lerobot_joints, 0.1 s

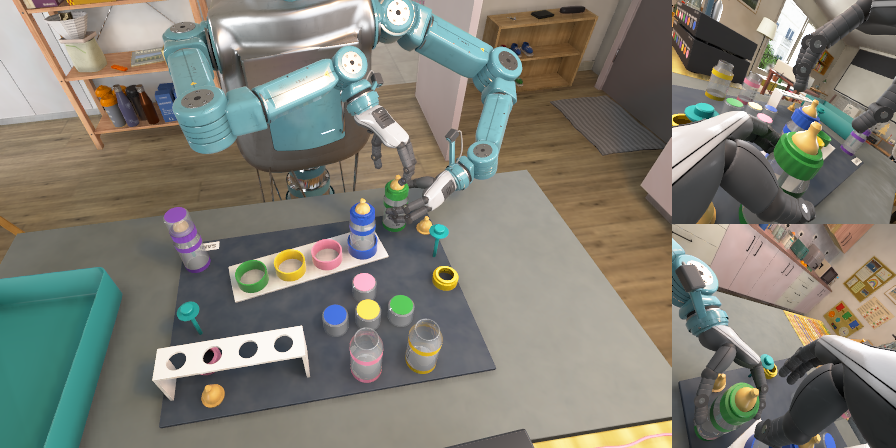R joints 98 1 -85 108 48 -88 79, 430 123 187, 8 2 -100, 89 45 9, 61, tips 15 9 124, 21 85 125, 4 85 126. L joints 44 61 -60 102 144 -38 -16, 422 137 90, -41 -84 -35, -90 44 0, 67, tips 15 -5 124, 21 -87 125, 4 -87 125. Torso joints 258. Base. Camera 1061 -136 734, -68 14 -72, 25 97 -5
{"right_j1.pos": 97.8, "right_j2.pos": 0.8, "right_j3.pos": -85.4, "right_j4.pos": 108.2, "right_j5.pos": 48.2, "right_j6.pos": -88.1, "right_j7.pos": 79.1, "right_grip.pos": 63, "right_thumb_x.pos": 15.0, "right_thumb_y.pos": 8.8, "right_thumb_z.pos": 124.3, "right_index_x.pos": 21.0, "right_index_y.pos": 84.5, "right_index_z.pos": 125.2, "right_middle_x.pos": 4.4, "right_middle_y.pos": 84.9, "right_middle_z.pos": 125.8, "left_j1.pos": 43.7, "left_j2.pos": 61.5, "left_j3.pos": -59.6, "left_j4.pos": 102.5, "left_j5.pos": 143.9, "left_j6.pos": -38.1, "left_j7.pos": -15.9, "left_grip.pos": 70, "left_thumb_x.pos": 14.8, "left_thumb_y.pos": -5.1, "left_thumb_z.pos": 124.2, "left_index_x.pos": 21.3, "left_index_y.pos": -87.4, "left_index_z.pos": 125.1, "left_middle_x.pos": 3.9, "left_middle_y.pos": -87.0, "left_middle_z.pos": 125.3, "t1.pos": 258.1, "forward.pos": 0.0, "left.pos": 0.0, "turn_left.pos": 0.0}

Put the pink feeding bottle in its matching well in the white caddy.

{"right_j1.pos": 101.3, "right_j2.pos": 8.3, "right_j3.pos": -82.3, "right_j4.pos": 116.1, "right_j5.pos": 46.1, "right_j6.pos": -87.2, "right_j7.pos": 77.8, "right_grip.pos": 63, "right_thumb_x.pos": 15.2, "right_thumb_y.pos": 8.8, "right_thumb_z.pos": 124.2, "right_index_x.pos": 21.6, "right_index_y.pos": 84.6, "right_index_z.pos": 125.2, "right_middle_x.pos": 4.8, "right_middle_y.pos": 85.0, "right_middle_z.pos": 125.8, "left_j1.pos": 51.8, "left_j2.pos": 66.4, "left_j3.pos": -63.1, "left_j4.pos": 107.4, "left_j5.pos": 133.0, "left_j6.pos": -36.3, "left_j7.pos": -6.4, "left_grip.pos": 69, "left_thumb_x.pos": 14.7, "left_thumb_y.pos": -5.7, "left_thumb_z.pos": 124.3, "left_index_x.pos": 21.4, "left_index_y.pos": -87.9, "left_index_z.pos": 125.1, "left_middle_x.pos": 3.5, "left_middle_y.pos": -86.8, "left_middle_z.pos": 125.2, "t1.pos": 258.0, "forward.pos": 0.0, "left.pos": 0.0, "turn_left.pos": 0.0}
